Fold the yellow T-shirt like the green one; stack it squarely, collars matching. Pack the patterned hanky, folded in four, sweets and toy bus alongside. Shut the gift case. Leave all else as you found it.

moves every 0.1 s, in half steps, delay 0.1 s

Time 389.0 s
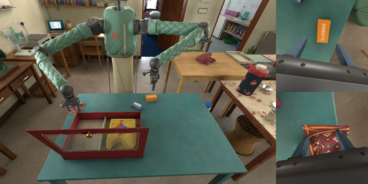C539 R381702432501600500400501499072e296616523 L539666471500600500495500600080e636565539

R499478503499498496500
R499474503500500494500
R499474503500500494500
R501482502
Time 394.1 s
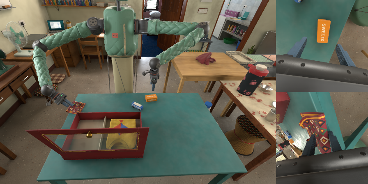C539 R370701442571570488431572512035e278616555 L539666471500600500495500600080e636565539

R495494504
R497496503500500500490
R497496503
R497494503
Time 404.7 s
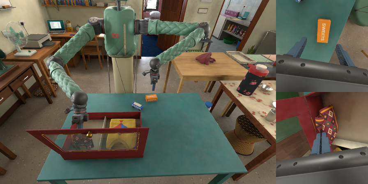C539 R426671354503580440496561580002e344622487 L539666471500600500495500600080e636564539

R497520505
R496516514
R497518516
R499518517
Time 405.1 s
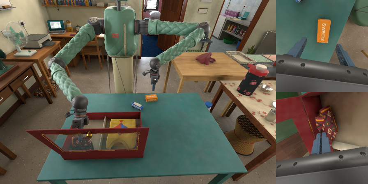C539 R425676353503579439496561579002e345624487 L539666471500600500495500600080e636564539

R499520521497500499500
R497520522
R497522522497500499500
R497520522498500501500
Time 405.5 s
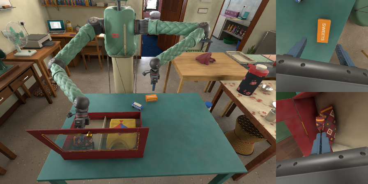C539 R425681356503579439497562579002e343627489 L539666471500600500495500600080e636564539

R497522522498500501500
R498520520497500499500
R498520520497500499500
R499520521
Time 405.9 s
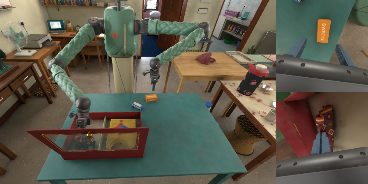C539 R425686360503578437496563578002e341630491 L539666471500600500495500600080e636564539

R499518521498500501500
R498518520
R496520520497500499500
R497518518497500499500
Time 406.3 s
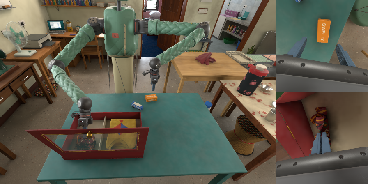C539 R425691364503577436496564577002e339632494 L539666471500600500495500600080e636564539

R497518518
R499514515498500501500
R497516516
R497516518497500499500
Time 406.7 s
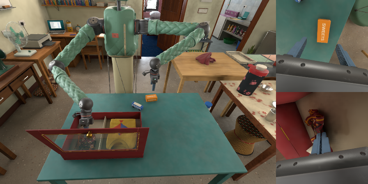C539 R425695367503576435496565576002e337635496 L539666471500600500495500600080e636564539

R497516518497500499500
R499508511
hold
hold
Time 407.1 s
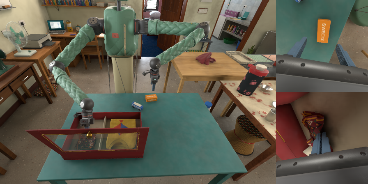C539 R425698370503575434496566575002e336637498 L539666471500600500495500600080e636564539

hold
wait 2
R494498502
hold
hold
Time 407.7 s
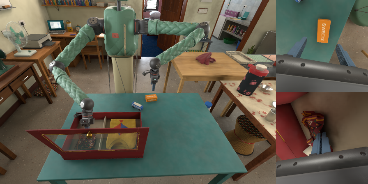C539 R424698370503575434496566575002e336637498 L539666471500600500495500600080e636564539

hold
hold
R498496507
R498496513
R499498515
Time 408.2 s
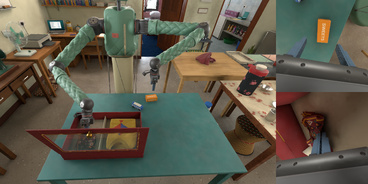C539 R424698371503575434496566575002e336637498 L539666471500600500495500600080e636564539

R499500515
R499500515
R499498515
R499498515
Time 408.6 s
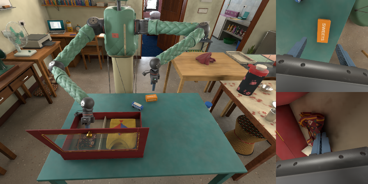C539 R424699374503575434496566575002e334637499 L539666471500600500495500600080e636564539

R498498513
R499498509
hold
hold
